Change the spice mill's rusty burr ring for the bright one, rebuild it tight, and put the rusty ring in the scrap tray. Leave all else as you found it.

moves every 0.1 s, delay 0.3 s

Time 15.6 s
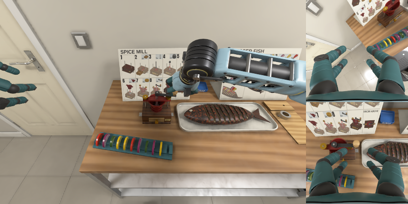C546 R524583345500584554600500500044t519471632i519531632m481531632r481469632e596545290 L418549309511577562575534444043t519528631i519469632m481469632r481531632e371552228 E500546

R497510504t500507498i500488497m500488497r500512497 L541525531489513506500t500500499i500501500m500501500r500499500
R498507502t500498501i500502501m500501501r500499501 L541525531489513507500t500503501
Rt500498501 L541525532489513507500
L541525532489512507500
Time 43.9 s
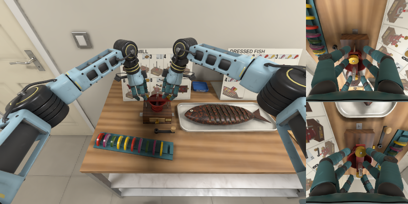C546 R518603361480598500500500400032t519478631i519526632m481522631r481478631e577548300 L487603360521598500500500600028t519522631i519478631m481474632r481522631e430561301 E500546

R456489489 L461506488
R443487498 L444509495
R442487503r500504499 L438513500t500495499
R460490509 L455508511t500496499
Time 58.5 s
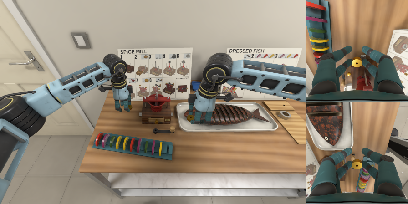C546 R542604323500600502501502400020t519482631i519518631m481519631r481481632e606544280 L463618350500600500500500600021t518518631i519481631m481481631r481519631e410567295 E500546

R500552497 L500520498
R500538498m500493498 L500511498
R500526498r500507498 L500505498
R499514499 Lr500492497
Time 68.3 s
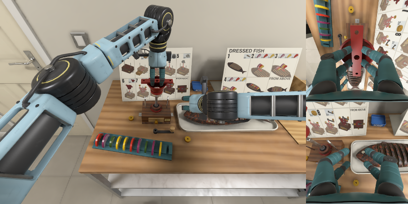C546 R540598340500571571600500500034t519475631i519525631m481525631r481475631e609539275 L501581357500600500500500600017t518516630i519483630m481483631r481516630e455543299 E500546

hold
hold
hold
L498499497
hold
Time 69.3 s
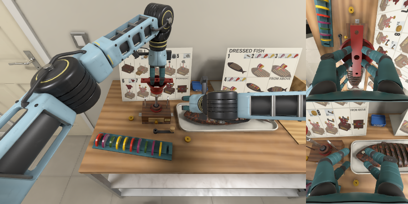C546 R540598340500571571600500500034t519475631i519525631m481525631r481475631e609539275 L501580357500600500500500600017t518516630i519483630m481483631r481516630e454543298 E500546

L442490493
L431489492e433495498
R497499499 L427488491e435490492
R492496501 L425487491e439490487
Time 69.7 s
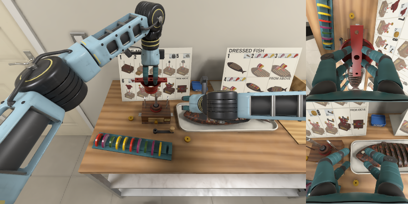C546 R540598340500571571600500500034t519475631i519525631m481525631r481475631e609539275 L492579356500600500500500600017t519516630i519483630m481483631r481516630e445543300 E500546

R483493505 L425487491e444488482
R469487511 L425487492e449490479
R457482516 L424487492e454493478
R448478519 L424487492
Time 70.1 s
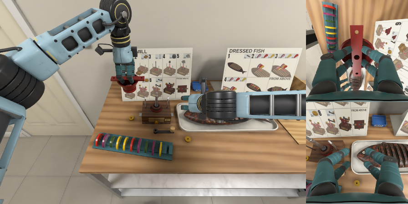C546 R539598341500571571600500500034t519475631i519525631m481525631r481475631e609539275 L468575354500600501500499600017t519516630i519483630m481483631r481516630e422542298 E500546

R444476520 L425487492e463496476
R443476520 L427487492e468494476
R445477520 L432487492e474494478
R454487521 L445489493
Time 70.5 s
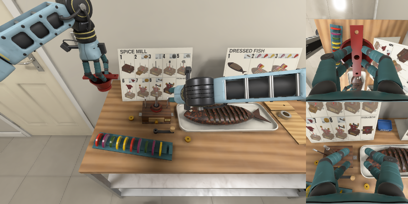C546 R524592347500571571600499500034t519475631i519525631m481525631r481475631e597534285 L443572352500600500500500600017t519516630i519483630m481483631r481516630e405539290 E500546

R465498521 L460492494
R481509519 L478494496
R493515515 L492496498t499466479i500548457m500548457
R500512508
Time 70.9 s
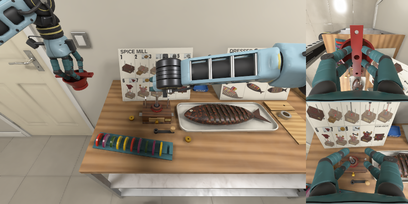C546 R506585355501571570600499500034t519475631i519525631m481525631r481475631e580531293 L421569350501600500500500600017t519516630i519483630m481483631r481516630e395538282 E500546

R502507503
L501497498
hold
hold
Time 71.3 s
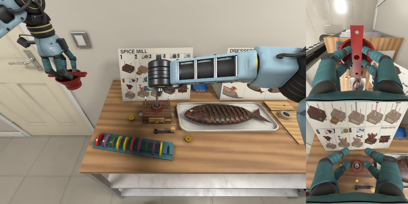C546 R502590360500571571600500500034t519475631i519525631m481525631r481475631e573534296 L417568349500600500500500600017t518516630i519483630m481483631r481516630e393538280 E500546

hold
hold
hold
hold
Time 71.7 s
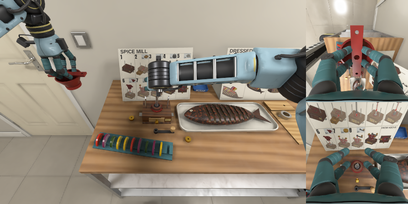C546 R502590360500571571600500500034t519475631i519525631m481525631r481475631e574534297 L416568349500600500500500600017t518516630i519483630m481483631r481516630e393538280 E500546

R502499498 L502498498
R503498498 L503497499
L504497499
hold
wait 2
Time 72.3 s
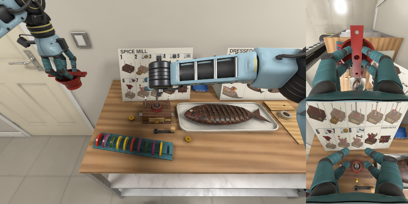C546 R503590360500571571600500500034t519475631i519525631m481525631r481475631e574534296 L417568349500600500500500600017t518516630i519483630m481483631r481516630e393538280 E500546

hold
Rt500511500i500489500m500509500r500491500
hold
Rm500508500
hold
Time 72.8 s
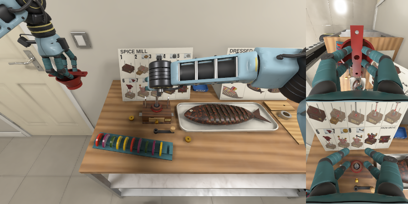C546 R503590360500571571600500500033t519476631i519525631m481525631r481475631e574534296 L417568349500600500500500600017t518516630i519483630m481483631r481516630e393538281 E500546

Ri500498500
hold
hold
hold
hold
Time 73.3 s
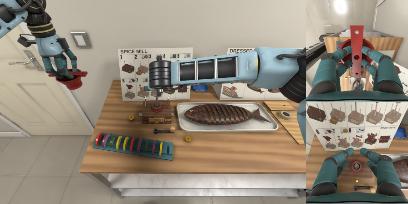C546 R503590360500571571600500500012t519486631i519514631m481534631r481466631e574534296 L417568349500600500500500600017t518516630i519483630m481483631r481516630e393538281 E500546

R501508498
R501517498
R500530498
R500539498e493517507
R501545498e492519507
R501546498
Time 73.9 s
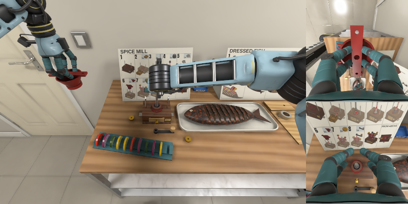C546 R503595360500571571600500500012t519486631i519514631m481534631r481466631e573536297 L417568349500600500500500600017t518516630i519483630m481483631r481516630e393538281 E500546

R501540498 Lt501466480i500548456m500548456
R501532498
R502524498
R502519498
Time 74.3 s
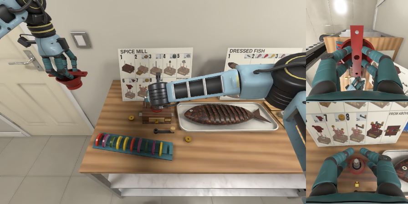C546 R503610360500571571600500500012t519486631i519514631m481534631r481466631e571543299 L417568349500600500500500600017t518516630i519483630m481483631r481516630e393538280 E500546

R501511498
hold
hold
hold
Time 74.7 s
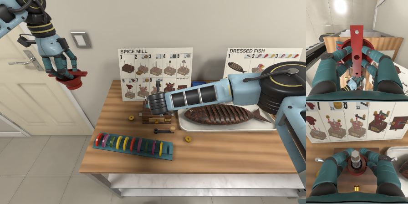C546 R503618359500571571600500500012t519486631i519514631m481534631r481466631e570547300 L417568349500600500500500600017t519516630i519483630m481484630r481516630e393538280 E500546

Rm500492500r500508500
Rm500487500r500513500
hold
Rm500486499r500516499
Rm500482498r500517498
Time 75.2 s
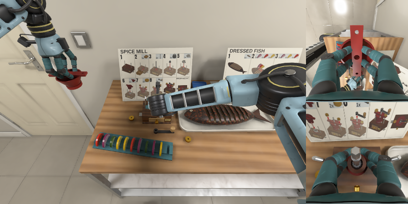C546 R503618359500571571600500500012t519486631i519514631m481531631r481469631e570547300 L417568349500600500500500600017t519516630i519483630m481484630r481516630e393538280 E500546

hold
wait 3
R501494500
R501488500
R501482500
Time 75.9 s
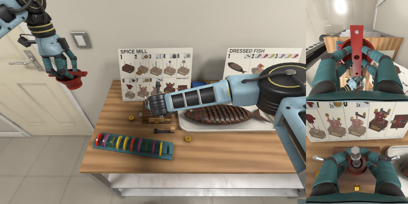C546 R503618359500571571600500500012t519486631i519514631m481529633r481470633e570547301 L417568349500600500500500600017t519516630i519483630m481484630r481516630e393538281 E500546

R501477499 Lt499467481i500548455m500548456
R501469499
R502460498
R501449498e506475493
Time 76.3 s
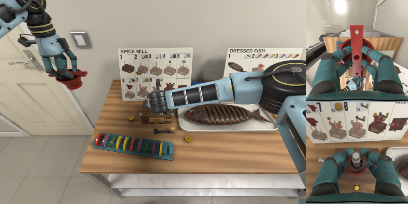C546 R503613359500571571600500501012t519486631i519514631m481529634r481470633e571545300 L417568349500600500500500600017t519516630i519483630m481484630r481516630e393538280 E500546

R501443498e505471491
R501446499
R501457498
R501473499
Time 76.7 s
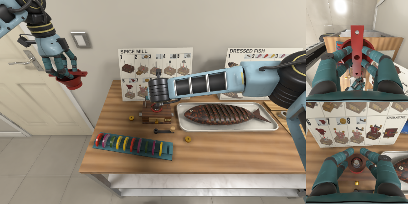C546 R503598359500571571600500501012t519486631i519514631m481529634r481470633e573537297 L417568349500600500500500600017t518516630i519484630m481484630r481516630e393538280 E500546

hold
R501495499
hold
hold
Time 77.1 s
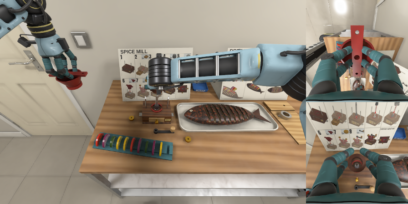C546 R503587359500571571600500500012t519486631i519514631m481529634r481470633e574532296 L417568349500600500500500600017t518516630i519484630m481484630r481516630e393538281 E500546

hold
B501496500
B502483499
B504468497
B506458497
B506458497
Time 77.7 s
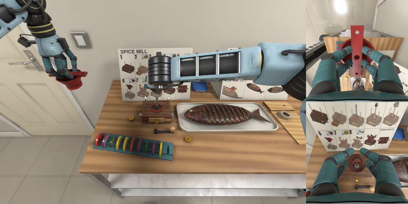C546 R503586359500571571600499500012t519486631i519514631m481529634r481470633e577532296 L417568349500600500500500600017t518516630i519484630m481484630r481516630e396538281 E500546

B505466497
B503482498
hold
hold
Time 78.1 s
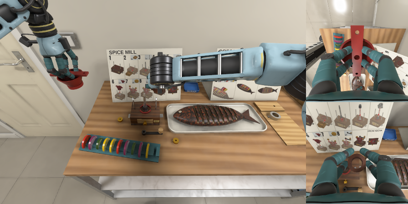C546 R503587360500571571600500500012t519486631i519514631m481529634r481470633e574532295 L418567349499600500500500600017t518516630i519484630m481484630r481516630e393537281 E500546

R496498498
hold
hold
hold
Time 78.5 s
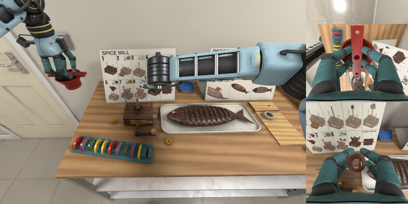C546 R502586359500571571600500501012t519486631i519514631m481529634r481470633e573532296 L416568349500600500500500600017t518516630i519484630m481484630r481516630e393538280 E500546

hold
hold
R507502503
R520507509501500500500
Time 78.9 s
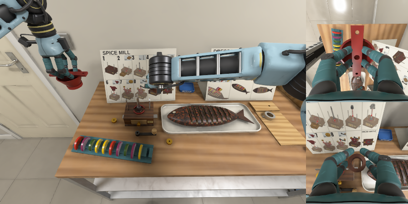C546 R502587359500571571600500500012t519486631i519514631m481529634r481470633e573532295 L417568349500600500500500600017t518516630i519484630m481484630r481516630e392538280 E500546

R537514519502500500500
R550519527504500500500 L504497499
R558523533504500500500
R562526536504500500500
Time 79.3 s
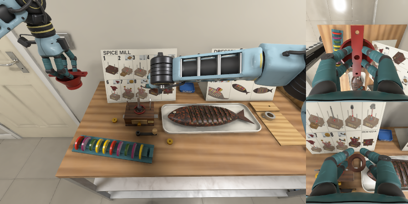C546 R505588361500571571600500501012t519486631i519514631m481529634r481470633e576532295 L417568349500600500500500600017t518516630i519484630m481484630r481516630e394538281 E500546

R563527539505500500500e527520492
R561527542505500500500e520519494
R557527546506500500500
R553527549506500500500
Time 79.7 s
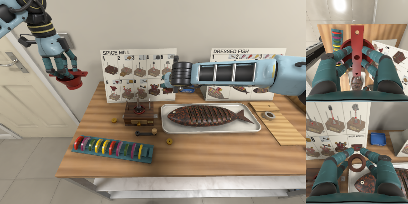C546 R525596374500567574600500500012t519486631i519514631m481529634r481470633e589540292 L417568349500600500500500600017t518516630i519484630m481484630r481516630e393538280 E500546

R547527552507500500500
R541525552507500500500
R531519543506500500500
R521513530
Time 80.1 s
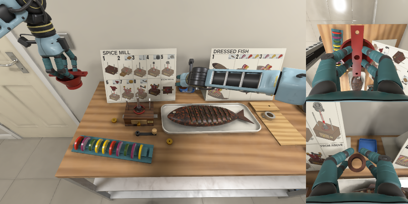C546 R544606391500563578600500500012t519486631i519514631m481529634r481470633e591548293 L417568349500600500500500600017t518516630i519484630m481484630r481516630e393538280 E500546

R511506516503500500500
R505501506
hold
hold
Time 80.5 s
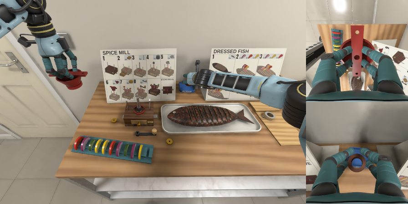C546 R554613405500559581600500501012t519486631i519514631m481529634r481470633e587554295 L417568349500600500500500600017t518516630i519484630m481484630r481516630e393538280 E500546

L501498498
hold
hold
R503506504
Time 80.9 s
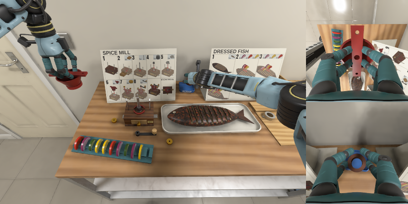C546 R555614407500557582600500500012t519486631i519514631m481529634r481470633e585555296 L417568349500600500500500600017t518516630i519484630m481484630r481516630e393538280 E500546

R505514510
R508525516
R509529519
R507528515
R505524508501500500500
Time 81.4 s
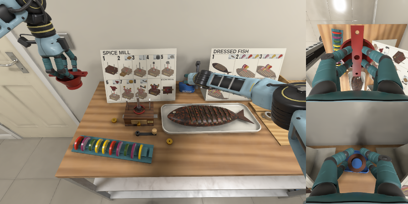C546 R557618411500558582600500501012t519486631i519514631m481529634r481470633e581559298 L417568349500600500500500600017t518516630i519484630m481484630r481516630e393538280 E500546

R503521502
R501518498
R501512497
hold
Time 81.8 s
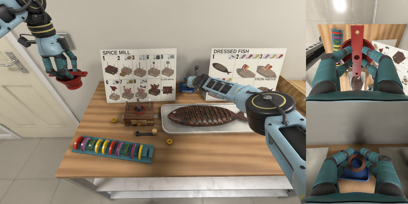C546 R558627415499558582600500501012t519486631i519514631m481529634r481470633e574566299 L417568349500600500500500600017t518516630i519484630m481484630r481516630e393538280 E500546

hold
R501500496 Lt501467482m500548455
hold
hold
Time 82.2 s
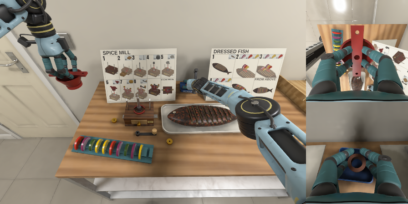C546 R559631416499557582600500501012t519486631i519514631m481529634r481470633e569571299 L417568349500600500500500600017t518516630i519484630m481484630r481516630e393538280 E500546

hold
Rm500508500r500495500
Rm500512500r500492500
Rm500515499r500490500
Rm500514499r500495500
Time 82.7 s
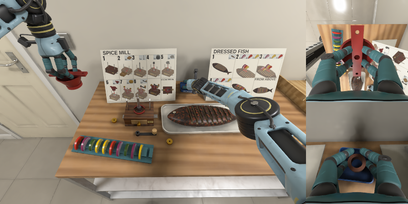C546 R559631416500557582600500501012t519486631i519514631m481529634r481470633e569571299 L417568349500600500500500600017t519516631i519484630m481484630r481517630e393538280 E500546

Rm500508499r500501500
Rm500501500r500505500
Rm500493501r500507500
Rr500505500
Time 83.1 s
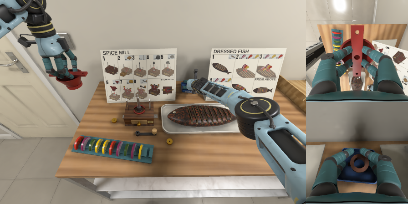C546 R559631416500557582600500501012t519486631i519514631m481539633r481463633e569571299 L417568349500600500500500600017t519516631i519484630m481484630r481517630e393538280 E500546

Rr500501500
Rm500496500r500498500
Rm500496500
Rm500496500
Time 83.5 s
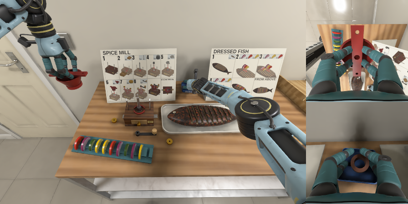C546 R559631416500557582600500501012t519486631i519514631m481537634r481469633e569571299 L417568349500600500500500600017t519516631i519484630m481484630r481517630e393538280 E500546

Rm500495500
hold
Rm500495500
R500497496m500496500
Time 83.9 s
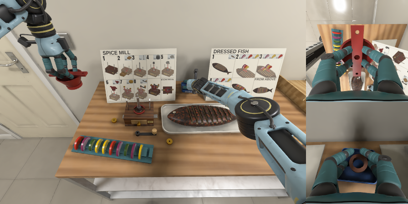C546 R559631416500557582600500501012t519486631i519514631m481534634r481468633e569571299 L417568349500600500500500600017t519516631i519484630m481484630r481517630e393538280 E500546

R500489496
R500478496
R501463491500500500500
R503451484499500500500e534457496
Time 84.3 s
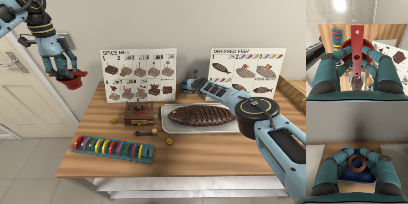C546 R559631416500557582600500501012t519486631i519514631m481531634r481468633e569571299 L417568349500600500500500600017t519516631i519484630m481484630r481517630e393538280 E500546

R505440473497500500500r500499499
R507434463496500500500r500499498
R510434457495499500500
R513438456495499500500
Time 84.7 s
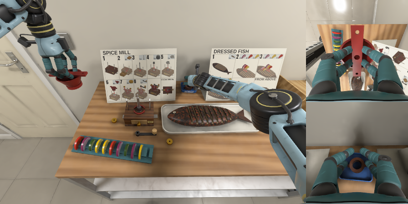C546 R559618413500558582600499501012t519486631i519514631m481529634r481467633e581557298 L417568349500600500500500600017t519516631i519484630m481484630r481517630e393538280 E500546

R521450458495499501500r500499499
R529463459495500501500
R542481461495500500500e536489464
R552496462496500500500e536500463
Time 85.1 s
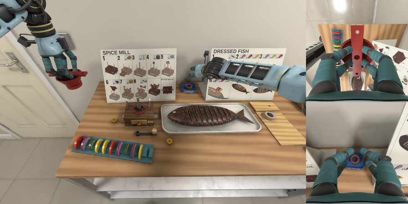C546 R562596400500561579600499501012t519486631i519514631m481529634r481467632e597542288 L417567349500600500500500600017t519516631i519484630m481484630r481517630e393538281 E500546

R561510463497500500500e537515461
R566519464497500500500
R570524464497500500500
R571526464
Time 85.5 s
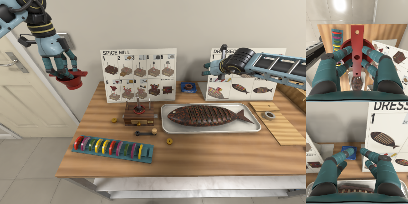C546 R577590387500564576600499501012t519486631i519514631m481529634r481466631e611541274 L417568349500600500500500600017t519517631i519484630m481484630r481517630e393538281 E500546

R571526464498500500500
R570526464498500500500
R570525465497500500500
R570525465
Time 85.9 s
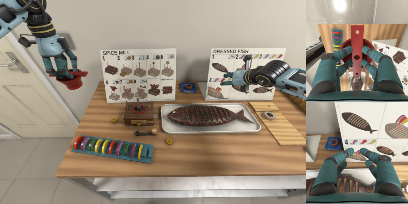C546 R597597376499566575600500501012t519486631i519514631m481529634r481466631e619547262 L417568349500600500500500600017t519517631i519484630m481484630r481517630e393538281 E500546

R570525465498500500500
R570525465498500500500
R568524466
R563522468498500499500
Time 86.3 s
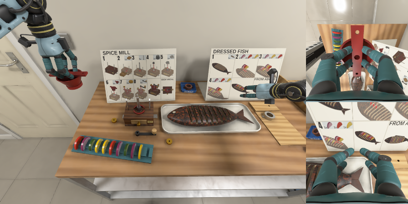C546 R622607365499568573600500501012t519486631i519514631m481529634r481466631e624554249 L417568349500600500500500600017t519517631i519484630m481484630r481517630e393538281 E500546

R551517474
R536511481
R520506489
hold
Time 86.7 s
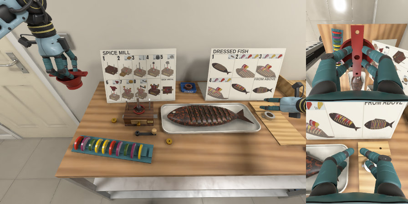C546 R645616353499570571600501502012t519486631i519514631m481529634r481466631e625557243 L417568350500600500500500600017t519517631i519484630m481484630r481517630e393538281 E500546

hold
hold
hold
hold
